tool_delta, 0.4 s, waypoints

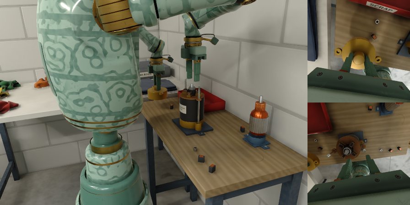R 144 232 911, 1 100 -1, 38 -1 -92, 43. L 3 348 1196, -1 100 -1, 30 0 -95, 34. Base. Camera 1243, -2 34 94, 100 4 0

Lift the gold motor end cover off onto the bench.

R519461508500500508500 L496476543500500500466 B500500500
